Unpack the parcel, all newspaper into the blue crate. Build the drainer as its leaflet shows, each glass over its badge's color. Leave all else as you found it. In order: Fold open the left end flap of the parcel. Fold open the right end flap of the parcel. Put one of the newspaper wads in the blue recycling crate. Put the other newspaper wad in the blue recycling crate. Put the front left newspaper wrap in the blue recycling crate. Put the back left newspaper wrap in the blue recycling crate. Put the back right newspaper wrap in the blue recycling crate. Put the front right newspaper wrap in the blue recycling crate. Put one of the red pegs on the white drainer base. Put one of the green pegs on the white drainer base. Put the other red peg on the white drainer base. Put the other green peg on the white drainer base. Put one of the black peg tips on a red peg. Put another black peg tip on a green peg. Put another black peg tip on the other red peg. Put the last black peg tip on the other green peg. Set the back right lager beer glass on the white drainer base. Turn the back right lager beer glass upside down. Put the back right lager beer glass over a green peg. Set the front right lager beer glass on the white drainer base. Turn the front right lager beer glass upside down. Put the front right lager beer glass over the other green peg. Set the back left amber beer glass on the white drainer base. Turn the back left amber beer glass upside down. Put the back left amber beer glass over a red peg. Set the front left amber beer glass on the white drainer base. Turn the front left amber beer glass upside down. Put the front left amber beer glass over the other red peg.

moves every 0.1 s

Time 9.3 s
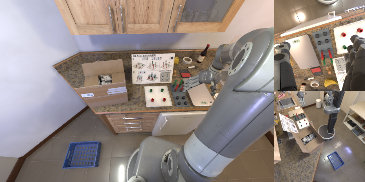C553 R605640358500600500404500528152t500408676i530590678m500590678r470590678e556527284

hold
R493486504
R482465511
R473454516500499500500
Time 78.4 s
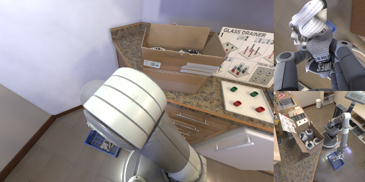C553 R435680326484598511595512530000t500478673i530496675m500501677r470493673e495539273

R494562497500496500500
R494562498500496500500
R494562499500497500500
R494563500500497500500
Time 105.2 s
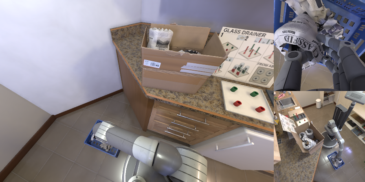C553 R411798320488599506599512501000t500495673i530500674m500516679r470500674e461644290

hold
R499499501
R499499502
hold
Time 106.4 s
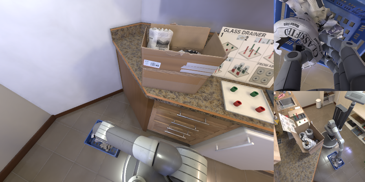C553 R410798321488599506599512501004t500491674i530513678m500518679r470512678e461644290

Rt500442502i500548501m500541500r500548501
Rm500525499
Rt500477497i500515498m500516498r500515498
Rm500510498
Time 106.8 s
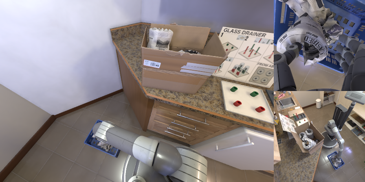C553 R410798321488599506599512501099t500437677i530560679m500559680r470560679e461644290

Ri500505499
hold
hold
hold
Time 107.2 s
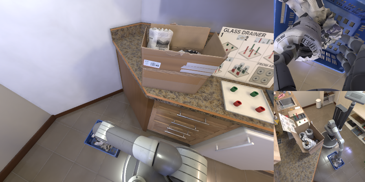C553 R410798321488599506599512501109t500433676i530565678m500566678r470565678e461644290

hold
hold
hold
hold
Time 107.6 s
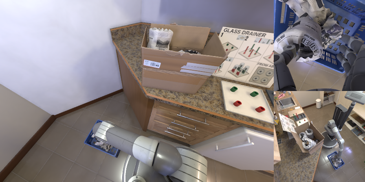C553 R410798321488599506599512501110t500433676i530565678m500566678r470566678e461644290

hold
hold
hold
hold
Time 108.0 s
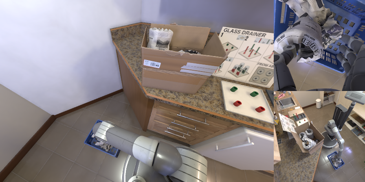C553 R410798321488599506599512501110t500433676i530565678m500566678r470566678e461644290

hold
hold
hold
hold
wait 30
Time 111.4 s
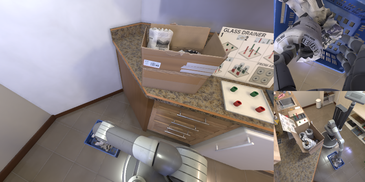C553 R410798321488599506599512501110t500433676i530565678m500566678r470566678e461644290

R501500499
hold
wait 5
R500500500
hold
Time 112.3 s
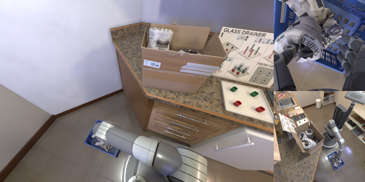C553 R410798320488599506599512501110t500433676i530565678m500566678r470566678e461644290

Re501500502
Re503500506
Re503500507
Re503500507
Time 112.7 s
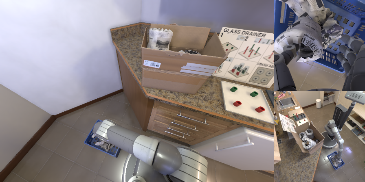C553 R410799320488599506599512502110t500433676i530565678m500566678r470566678e462644292

Re504500509
hold
Rt500502500i500499500m500499500e503501507
R501485500500502500500t500513500i500491500m500490500r500492500
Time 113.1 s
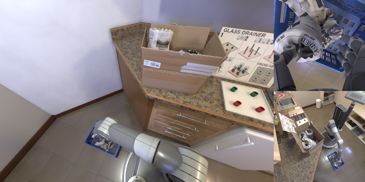C553 R411798320488599506599512501108t500434676i530565678m500565678r470565678e463644295

R503462499500504501500t500515500i500488500m500488500r500489500
R503444498500506501500t500510500i500488500m500488500r500489500
R505439497499507501500i500488500m500488500r500489500e495434504
R505437497499508501500t500502500i500488500m500488500r500489500e501433502
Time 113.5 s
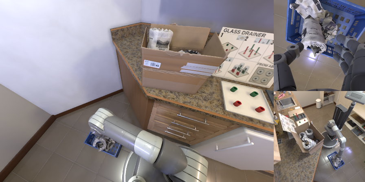C553 R412774320486599507599515492082t500445676i530550678m500550678r470552678e460620296

R506435497499508500500t500503500i500489500m500488500r500488500
R506435497499507500500t500506500i500495500m500495500r500495500
R505436498498507500500t500511500i500496500m500496500r500495500
R506436499498508500500t500502500i500499500m500499500r500499500
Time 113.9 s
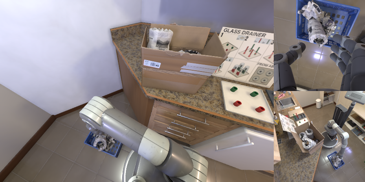C553 R415745319485599507597517480067t500452676i530542678m500542678r470544678e463591294

R506436499499508500500t500507499i500494499m500494499r500494499
R507436499499508500500t500505500i500499500m500499500r500497500
R507435501499508500500t500507499i500497500m500498500r500497499e526448490
R508436501498507500500t500501500i500501500m500502500r500500501e529451489
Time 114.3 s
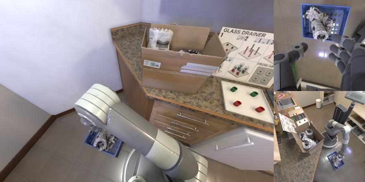C553 R418717318484598508593518469059t500457676i530539678m500539678r470540678e473567289

R508436502498507500500t500501500i500501500m500501500r500501500e530454485
R508436502499507500500r500501500e531458483
R508435503499508500500e532461482
R509436503498508499500e533465481
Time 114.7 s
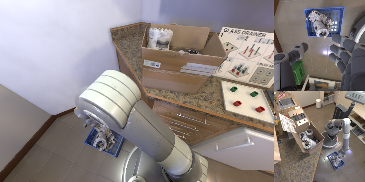C553 R422688319484598509589518458060t500457676i530540678m500540678r470541678e487548282

R509436503498508499500e533468481
R508436502499507500500
R508435503499507500500
R509436503498508500500
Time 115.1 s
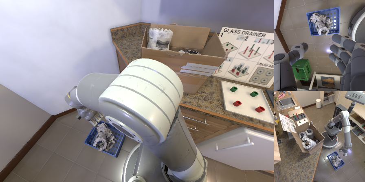C553 R426660321484598509583518448060t500457676i530540678m500540678r470541678e502534273

R509436503498508500500
R508435503499507499500
R508435503499507499500
R508436503498508500500
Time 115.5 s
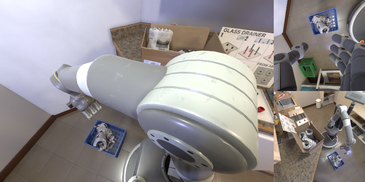C553 R430632322485598509577518438060t500457676i530541678m500540678r470541678e516527267

R509436503498508500500
R509435504499508500500
R511437505499507500500
R513439507498507500500
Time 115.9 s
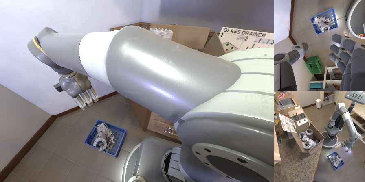C553 R435604324485598510569518430060t500457676i530541678m500540678r470541678e526524263

R516442510498508500500
R519445513499508500500
R523448517501507501500
R527451520503507502500
